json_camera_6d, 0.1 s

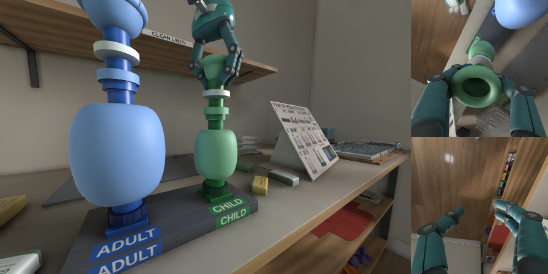R 413 42 153, 0 99 11, -67 -8 74, 56, tips 0 -37 146, 12 36 147, -12 36 147. L 20 -116 284, 7 99 9, -86 1 51, 21, tips 0 19 143, 12 -18 145, -12 -19 145. Base. Camera 185, 0 -99 -11
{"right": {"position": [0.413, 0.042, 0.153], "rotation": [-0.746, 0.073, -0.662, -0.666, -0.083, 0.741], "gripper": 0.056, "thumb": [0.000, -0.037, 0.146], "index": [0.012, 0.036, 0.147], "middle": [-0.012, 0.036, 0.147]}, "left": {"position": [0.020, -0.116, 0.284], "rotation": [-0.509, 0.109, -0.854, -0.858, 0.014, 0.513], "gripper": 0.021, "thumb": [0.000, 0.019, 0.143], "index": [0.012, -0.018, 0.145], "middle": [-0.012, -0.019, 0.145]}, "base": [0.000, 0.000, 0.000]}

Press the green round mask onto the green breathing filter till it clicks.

{"right": {"position": [0.414, 0.043, 0.154], "rotation": [-0.746, 0.072, -0.662, -0.666, -0.082, 0.741], "gripper": 0.056, "thumb": [0.000, -0.037, 0.146], "index": [0.012, 0.036, 0.147], "middle": [-0.012, 0.036, 0.147]}, "left": {"position": [0.019, -0.099, 0.287], "rotation": [-0.508, 0.093, -0.856, -0.860, 0.008, 0.511], "gripper": 0.006, "thumb": [0.000, -0.013, 0.125], "index": [0.012, 0.009, 0.133], "middle": [-0.012, 0.008, 0.133]}, "base": [0.000, 0.000, 0.000]}
